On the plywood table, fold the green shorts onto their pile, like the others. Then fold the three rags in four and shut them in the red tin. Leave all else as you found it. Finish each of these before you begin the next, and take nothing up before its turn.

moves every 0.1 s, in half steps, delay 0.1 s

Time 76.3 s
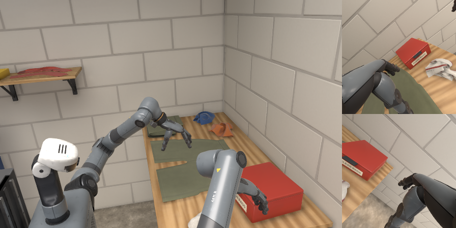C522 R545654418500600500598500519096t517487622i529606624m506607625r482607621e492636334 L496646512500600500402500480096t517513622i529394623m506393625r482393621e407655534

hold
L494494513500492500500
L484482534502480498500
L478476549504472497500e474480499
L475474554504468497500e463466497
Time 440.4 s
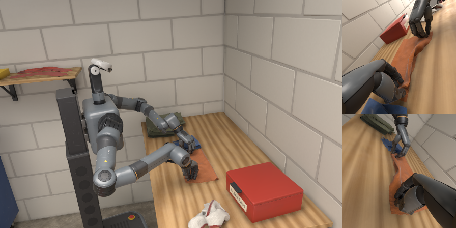C522 R509709541501600502547497588000t517541623i524558625m506557625r487554621e421661474 L512708604505600497419506559009t517467623i525440624m506443625r487443621e435658692

Rt500503501i500495500m500495500r501494500 Lt499496500i500504500m500506499r500505500
Ri499494500m500494500r500495499 Lt499496500i500504500m500506500r500505500
R500500500t500505500i499493499m500494500 Lt500495500i500505500m500505500r500506500
Ri499493498m500494499 Lt500495500i500505500m500505500
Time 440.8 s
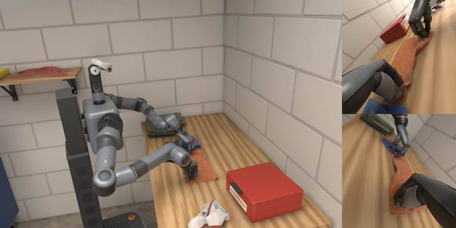C522 R509709541501600502547497588000t517542624i524554626m506552626r487548621e422661474 L512708604505600497419506559001t517464624i524444625m506448625r487449621e435658692

Rt502519493i499488495m500494497r500499500 Lt500494500i499505500m500505499
Rt505534484i498480491m500491494 Lt500498499i499506499
Rt507544475i498475487m500488492 Lt500495498i500504499m500503498
Rt508541476 Lt501485495i499508497m500507497
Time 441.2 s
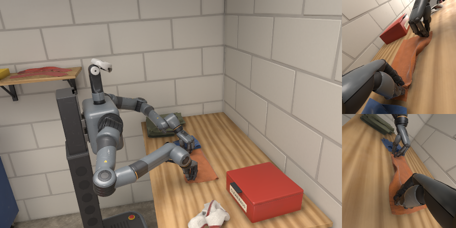C522 R509709541501600502547498588000t515546624i524552625m506551625r487547621e422661474 L512708604505600497419506559000t516465625i524448625m506450626r487452621e435658692

Lt504469488i499515493m500510495
Rt508538477 Lt506457478i498522488m500515492
Ri498474487 Lt507456476i498523487m500516491
hold
hold
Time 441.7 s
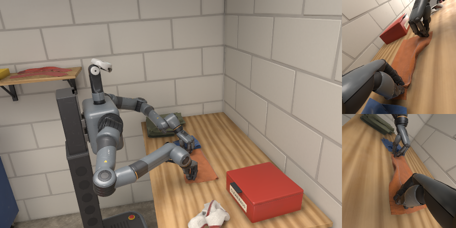C522 R509709541501600502547498588000t515548623i524552625m506551625r487547621e422661474 L512708604505600497419506559000t516461624i524448625m506449626r487452621e435658692

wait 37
R500494500t508536479i498475488m500487493r500501500 L500494500
R502486502500502500500t505520489i499488494m500498497r499509501 L500488500
R509486505500516500500t502491499i501509499m500510499r498521502 L502484500
R513490508502526498500t502475501i502522500m500521501r498523501 L502482502
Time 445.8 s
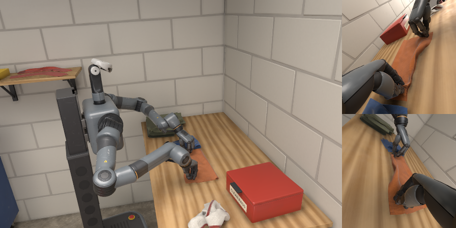C522 R509708541501600502549498587000t515547623i524553625m506553625r487552621e422661474 L512707604505600497419506559000t516461624i524448625m506449626r487452621e435657692

R509494507502520498500t501472501i502522499m500522500r498522500 L502482502
Rt500476501i502517500r499512499 L502482500
Rm500508499 L502484500500500502500
Rm500503500 L502486502
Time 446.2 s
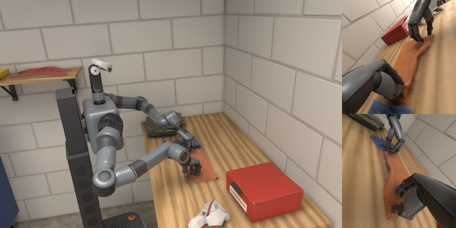C522 R511706542502600503559496581039t517520624i526575625m506575624r485576622e421662474 L512703604505600497419506559000t516461624i524448625m506449626r487452621e436655692

L502490502
L500496500
hold
hold
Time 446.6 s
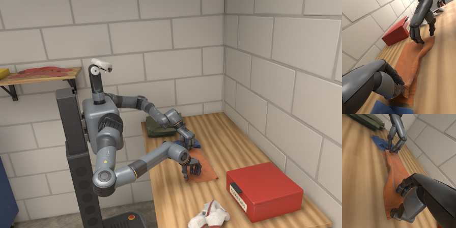C522 R511707542502600503559496581043t516517623i526576625m506577625r485577621e421662474 L513701604504600497419505559000t516461624i524448625m506449626r487452621e436654692

hold
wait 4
R500510500
R500518500
R500516500
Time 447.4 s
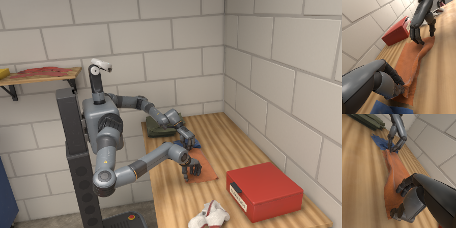C522 R511709542502600503559497581043t516517623i526576625m506577625r485577621e421662474 L512701604504600497419505559000t516461624i524448625m506449626r487452621e436654692

R500512500
hold
hold
Rt501500500
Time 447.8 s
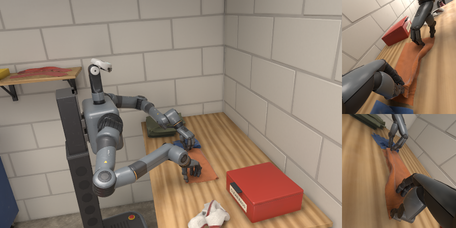C522 R511709542502600502559497581044t516517623i526576625m506577625r485577621e421662474 L512701604504600497419505559000t516461624i524448625m506449626r487452621e436654692

hold
Rt501503500i500497500m500497500r500497500
Rt501505500i500495500m500495500r501494500
Rm500495500
Ri500495500m500495500r501494500
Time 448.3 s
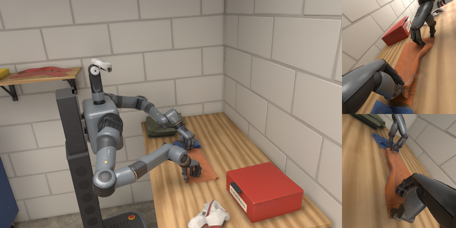C522 R511709542502600502559497581038t517518623i526572625m506573625r485572621e421662474 L512701604504600497419505559000t516461624i524448625m506449626r487452621e436654692

Rt500504500i500495500m500495500r501494500
Rt500504500i500495500m500495500r501494500
Rt500505500i500495500m500495500r501494500
Ri500495500m500495500r501494499
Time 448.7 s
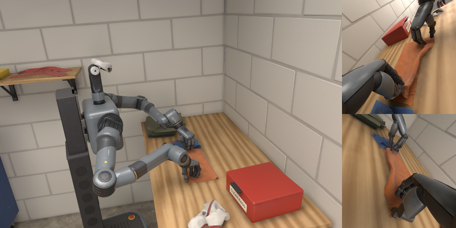C522 R511709542502600502559497581031t516520623i525567625m506567625r486565621e421662474 L512701604504600497419505559000t516461624i524448625m506449626r487452621e436654692

Rt501505500i500495500m500495500r501494499
Rt501505500i499495500m500495500r501494500
Rt501506500i499495500m500495500
Rt500506500i499494500m500495500r500495500
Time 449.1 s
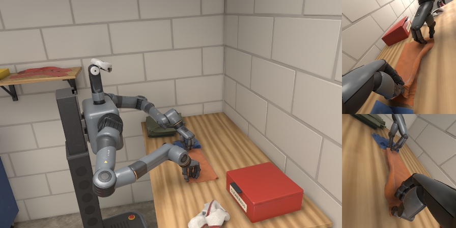C522 R511709542502600502559497581022t516523624i525561625m506561625r486558621e421662474 L512701604504600497419505559000t516461624i524448625m506449626r487452621e436654692

Rt500506500i499494500m500495500r501494500
Rt500507500i499494500m500495500
Rt501507500i499494500m500494500r500495500
Rt501507500i499494500m500494500r500494500
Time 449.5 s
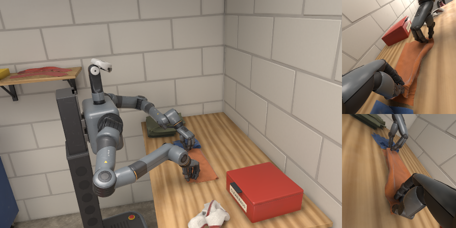C522 R511709542502600502559497581010t516529624i524554625m506555625r487552621e421662474 L512701604504600497419505559000t516461624i524448625m506449626r487452621e436654692

Rt501507500i499494499m500494500
Rt500507500m500494500
Rt500507499i500497499
Rt500508499
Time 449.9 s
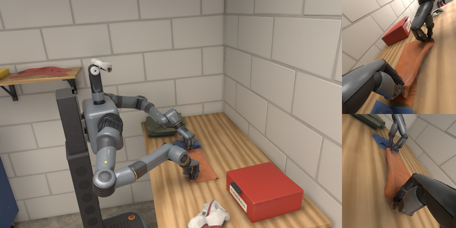C522 R511709542502600502559497581000t516535624i524549624m506548625r487547621e421662474 L512701604504600497419505559000t516461624i524448625m506449626r487452621e436654692

Rt501507499m500499499
Rt501506500
Rt501506500
Rt501507500
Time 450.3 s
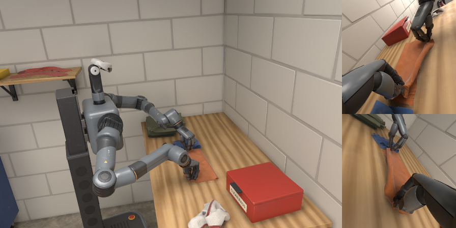C522 R511709542503600502559497581000t516538625i524549624m506548625r487547621e421662474 L512701604504600497419505559000t516461624i524448625m506449626r487452621e436654692

Rt501508499i500499500
Rt503519493i499490496m500494497
Rt505533484i498481491m500490495
Rt507542475i498475487m500487492
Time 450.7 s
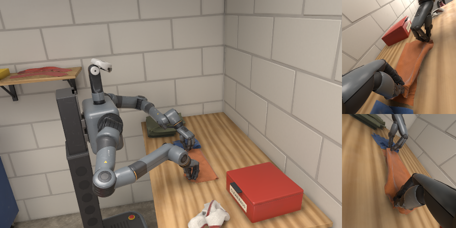C522 R511709542502600502559497581000t515542624i524549624m506548625r487547621e421662474 L512701604504600497419505559000t516461624i524448625m506449626r487452621e436654692

hold
R500506500
hold
hold
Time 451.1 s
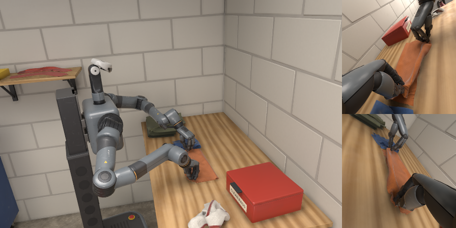C522 R511709542503600503559496581000t514544623i524547624m506549625r487547621e421663474 L512701604504600497419505559000t516461624i524448625m506449626r487452621e436654692

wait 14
R500496500t508534481i499482491m500490494r500503500
R500486500t504512493i500498498m500504498r499508500
R500476500t503485500i502518501m500519500r498523500
R498472500t502474501i502522500m500519500r498524500
R498476500t502476502r498517500
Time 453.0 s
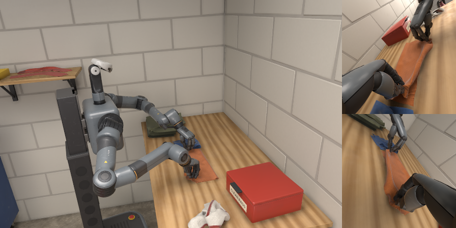C522 R511706542502600503559496581002t516540622i524556625m506560624r486561621e421662474 L513702604504600497419505559000t516461624i524448625m506449626r487452621e436654692

R500482500i501513500m500510500r499508500
R502486500t500495500
R500492500
hold
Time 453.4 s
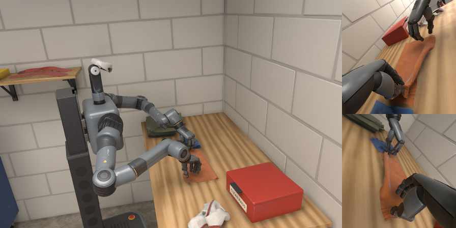C522 R511702542502600503559496581037t517520624i526574625m506573625r485574621e421661474 L513701604504600497419505559000t516461624i524448625m506449626r487452621e436654692

hold
hold
hold
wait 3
R496506503500488500500t500495500i500504500m500505500r500504500
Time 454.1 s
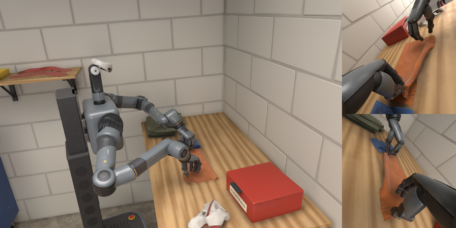C522 R511702542502600503559496581038t517520624i526574625m506574625r485574621e421661474 L512701604504600497419505559000t516461624i524448625m506449626r487452621e436654692

R494512503498474500500t500494500i501506500m500506500r499506500
R492514503498468500500
R493514505498468500500
R493516505498468500500
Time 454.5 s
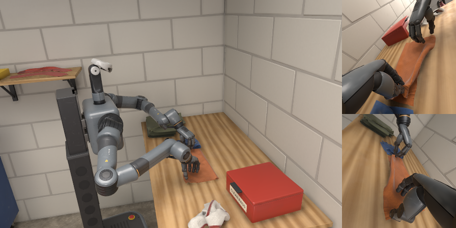C522 R509705543502600502540498591049t517514624i527580625m506579625r484580621e425660474 L513701604504600497419505559000t516461624i524448625m506449626r487452621e436654692

R492516503500472502500t500499500
R496516501500484502500
R498518500500494500500
R498516500
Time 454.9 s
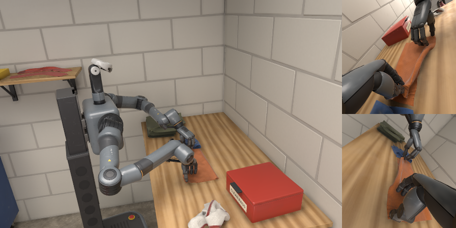C522 R508709544501600502527498596050t517514624i527580625m506580625r484580621e427661474 L513702604504600497419505559000t516461624i524448625m506449626r487452621e436654692

R498512500
R500512500
hold
hold
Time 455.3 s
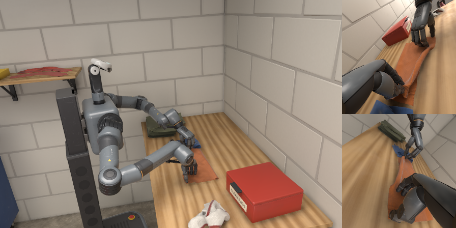C522 R508709544501600501527498596051t516513624i527580625m506579625r484580621e428661474 L512701604504600497419505559000t516461624i524448625m506449626r487452621e436654692

Rm500501500
hold
Rt501501500
Rt500503500i500497500m500497500r500497500
Rt500505500i500495500m500495500r500495500
Rr500495500
Ri500495500m500495500r501494500
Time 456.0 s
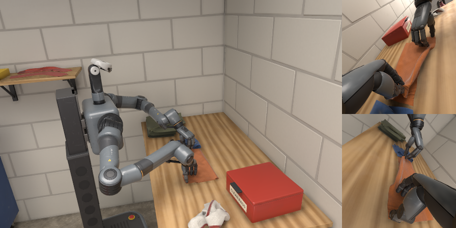C522 R508709544501600501527499596046t517513623i526576625m506576625r485576621e428661474 L512701604504600497419505559000t516461624i524448625m506449626r487452621e436654692

R500510500t500505500i500495500m500495500r501494500
Ri499495500m500495500r501494500
Rt500501500i499494500m500495500r501494500
Ri499494500m500495500r501494500
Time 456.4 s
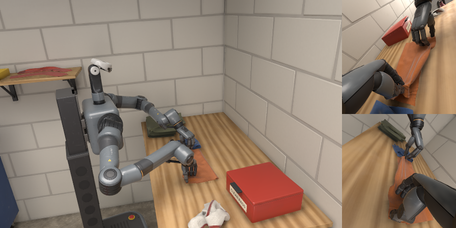C522 R508709544501600501527499596041t516513624i526570625m506572625r485569621e428661474 L512701604504600497419505559000t516461624i524447625m506449626r487452621e436654692

Ri499494500m500495500r501494500
Ri499494500m500495500r501494500
Ri499494500m500494500r501494499
Ri499493500m500494500r501494499
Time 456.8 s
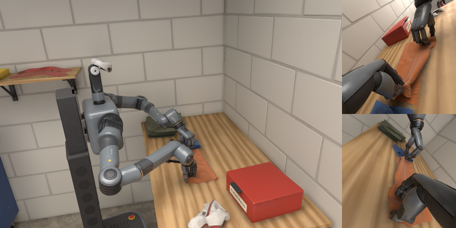C522 R508709544501600501527498596037t516512624i525564625m506567625r486561621e428661474 L512701604504600497419505559000t516461624i524447625m506449626r487452621e436654692

Ri499493499m500494499r501494500
Ri499492499m500494499
Ri500497499m500495500r500495500
Rm500495500r501494500
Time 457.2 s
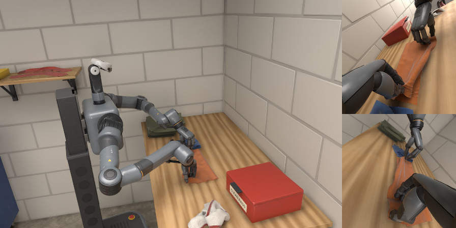C522 R508709544501600502527498596031t516513624i525559625m506560624r487555621e428661474 L512701604504600497419505559000t516461624i524447625m506449626r487452621e436654692

Rm500495500r501494500
Rm500495500r500495500
Rm500495500
Rm500495500
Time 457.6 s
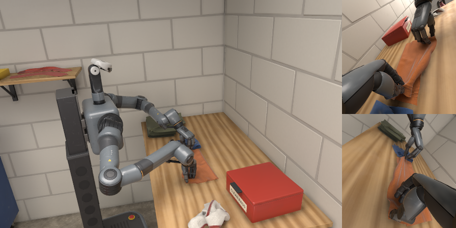C522 R508709544501600501527498596028t516513623i525560625m506554625r487549621e428661474 L512701604504600497419505559000t516461624i524447625m506449626r487452621e436654692

Rm500495500
Rm500495500
Rt502522497i499490497m500497498r500501500
Rt503538491i498481493m500493495
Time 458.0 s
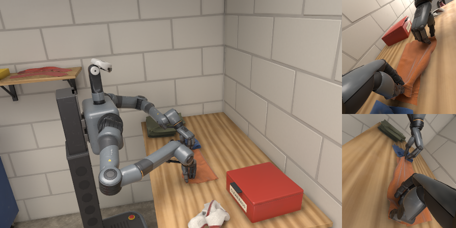C522 R508709544501600501527498596022t516515623i525559625m506548624r487548621e428661474 L512701604504600497419505559000t516461624i524447625m506449626r487452621e436654692

Rt505548483i498475489m500490493r500500499
Ri499482491m500490495r500499500
Rt504528487i499483492m500489496
Rt504528487i499482492
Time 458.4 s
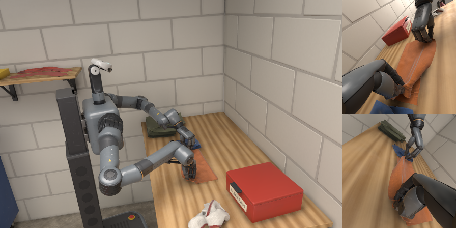C522 R508710544501600502527498596000t517536620i524549622m506545623r487548621e427661474 L512701604504600497419505559000t516461624i524447625m506449626r487452621e436654692

Rt504530486i498481491m500490495
Rt504531485i498479491
Rt504532484i498479490
Rt505533484i498479489
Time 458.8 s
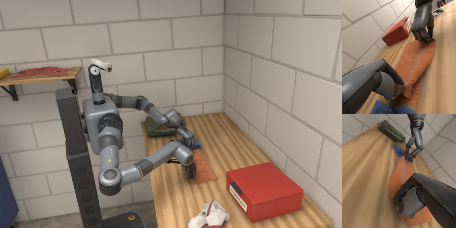C522 R508710544501600502527498596000t517536621i523547624m506545623r487547621e427661474 L512701604504600497419505559000t516461624i524447625m506449626r487452621e436654692

Ri498479488
hold
Rt505533483
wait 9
R506494497500502502500 L504496501498498500500
R514480498502504502500 L506490503496496503500
R518470500502506502500i498478488 L508488503496496503500
R520466501502506502500 L509486505498496502500
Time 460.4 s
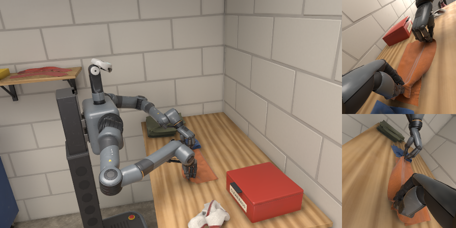C522 R510707544500600503529497596000t517536622i524548624m506545624r487548621e429661474 L513700604503600495418505557000t516461624i524447625m506449626r487452621e436654692

R533462504504506501500e531488502 L517478508498494500500
R547458508506508501500t505533483 L527470508496494499500
R558456508506510501500 L534468510496494499500
R560456508506510501500 L534468512496494497500
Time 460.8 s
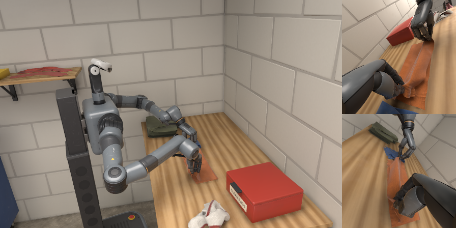C522 R518699545499600506534494594000t517537622i524547624m506545624r487548621e437658475 L518695606503600493416507554000t517461624i524447625m506449626r487452621e438651692

R556456509506508501500 L532468512496494497500
R556456509504510501500 L532468510497494496500
R566458511506512499500 L546468512495492495500
R575464514508514499500 L558472514495492493500
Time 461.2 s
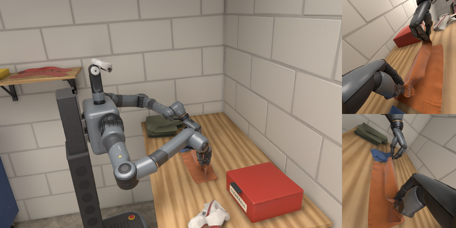C522 R531689547499599510541491591000t517537622i524548624m506545624r487548621e448656478 L525688608507599490414511549000t517461624i524447625m506449626r487452621e440649690

R579468516508514499500 L565474516493492493500e516486484
R579470516508514497500 L565476516493490493500
R573482514508512497500 L565486516495492493500
R567498515510510497500 L563502516495494493500
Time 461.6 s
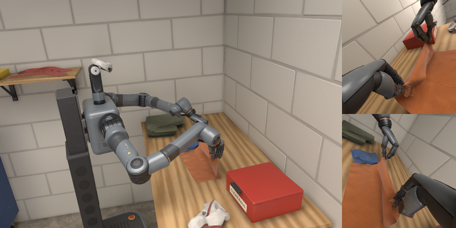C522 R548682550501599516550486586000t517537622i524548624m506545624r487548621e460655485 L540683611512598486411517543000t517461624i524448625m506449626r487452621e443647685

R567506515509510495500 L562508514493492491500
R562508514507508495500 L558510514495492491500
R538506509506506497500 L538506509497496494500
R512502502
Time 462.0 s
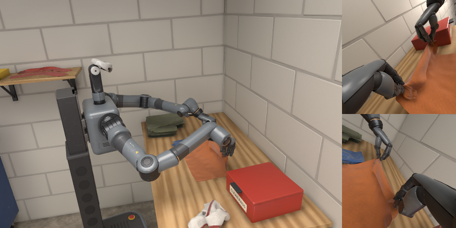C522 R562683553504598522554480582000t517537622i524548624m506545624r487548621e467658491 L553684614518597483410523538000t517461624i524448625m506449626r487452621e446648680

hold
R496498499500500498500
R498500500
hold
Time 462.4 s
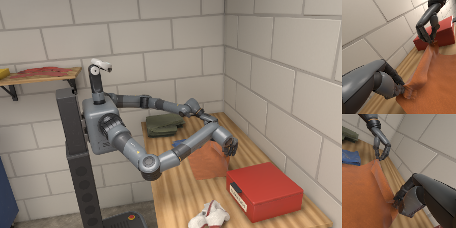C522 R562684553505597522555479581000t517537622i524548624m506545624r487548621e467658491 L553684614519597483411524538000t517461624i524448625m506449626r487452621e446648680

hold
hold
hold
hold
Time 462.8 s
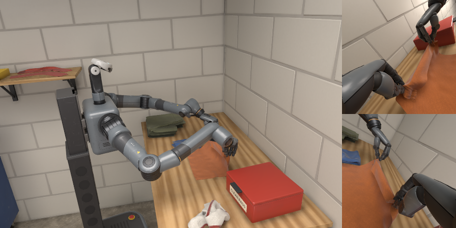C522 R562684553505597522555479581000t517537622i524548624m506545624r487548621e467658491 L553684614519597483411524538000t517461624i524448625m506449626r487452621e446648680

hold
hold
R502468498502504500500 L500472498500496500500
R503438496502508500500 L499444496500494500500
R503424496502510498500 L499430494500492500500
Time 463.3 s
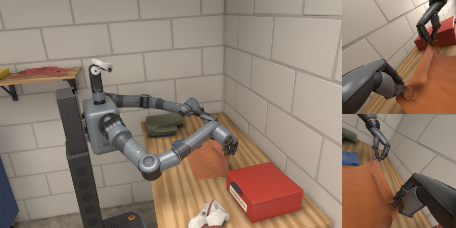C522 R563677553505597523557478579000t517537622i524548624m506545624r487548621e467656490 L553679614519597483410524536000t517461624i524448625m506449626r487452621e447646680

R501426496502510498500e503468492 L499432496500492500500e506466501
R504428497504508497500e503468494 L499434496500492500500e506464501
R504426497504508497500 L499432496500492500500e506466497
R501424496502510500500 L497432494500492500500e507464495
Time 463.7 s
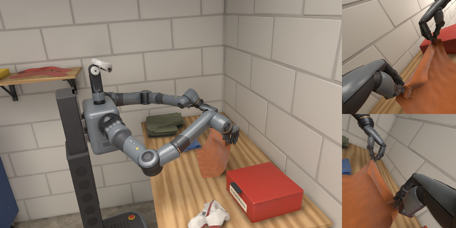C522 R564661552509597524562476575000t517537622i524548624m506545624r487548621e468649489 L553664613520597484408524530000t517461624i524448625m506449626r487452621e448639680

R497422494500512500500 L495428493500492500500
R497420494500514500500 L493424493500492500500
R497422494500512500500 L493426495500494500500
R497420496500512500500 L493426495500492500500
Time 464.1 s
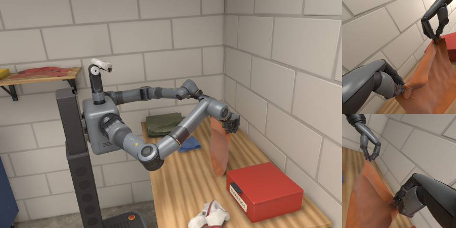C522 R563645551511597523568476569000t517537622i524548624m506545624r487548621e469642489 L552648611521597485406524525000t517461624i524448625m506449626r487452621e449631678

R497426496500512500500 L493432495500492500500
R500454498 L496456497
R500484498
hold
